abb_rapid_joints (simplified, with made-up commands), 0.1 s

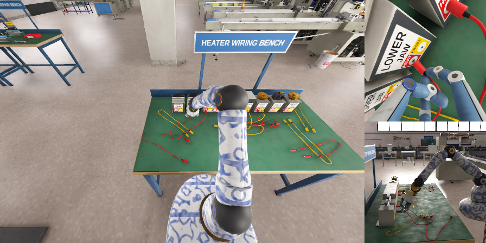R joints 3 44 16 95 -56 16 -127, 687 80 45, 53 1 -84, -84 -7 -53, 16, tips 0 28 101, 10 4 144, -8 4 143. Torso joints 539. Base. Head 0 49. Camera 18 151 711, 66 0 -75, 0 -100 0
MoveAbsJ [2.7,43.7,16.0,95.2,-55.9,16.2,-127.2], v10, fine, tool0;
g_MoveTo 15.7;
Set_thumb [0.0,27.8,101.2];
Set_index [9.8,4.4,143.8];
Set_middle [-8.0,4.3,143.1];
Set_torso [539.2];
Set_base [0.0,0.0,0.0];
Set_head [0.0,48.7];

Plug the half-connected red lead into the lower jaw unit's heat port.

MoveAbsJ [2.9,44.2,16.3,94.4,-55.8,16.5,-127.7], v40, fine, tool0;
g_MoveTo 0.7;
Set_thumb [0.0,27.7,101.2];
Set_index [4.0,4.7,141.6];
Set_middle [-1.4,3.4,139.8];
Set_base [0.1,0.0,0.0];
